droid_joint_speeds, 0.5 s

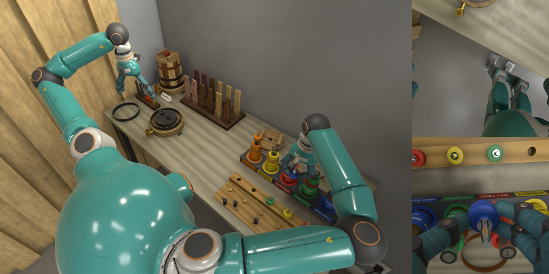R joints 93 67 -65 96 98 -95 -40, 497 -234 1019, 0 3 -100, 1 100 3, 21, tips 0 -18 144, 12 22 146, -12 20 146. L joints 123 111 -79 116 -60 110 -29, 306 399 1173, 0 0 -100, 42 -91 0, 126, tips 0 75 145, 12 -74 147, -12 -74 147. Torso joints 467. Base. Camera -46 -370 1726, 47 51 -72, 70 -72 -5

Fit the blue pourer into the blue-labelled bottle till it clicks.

[0.06, 0.07, -0.02, -0.73, -0.01, -0.12, -0.77, 0.95, 0.000, 0.000, 0.000, 0.000, -0.005, -0.002, 0.000, 0.000, 0.000, 0.00, 0.00, 0.00, 0.00, 0.00, 0.00, 0.00, 0.00, 0.000, 0.000, 0.000, 0.000, 0.000, 0.000, 0.000, 0.000, 0.000, 0.000, 0.000, 0.000, 0.000]
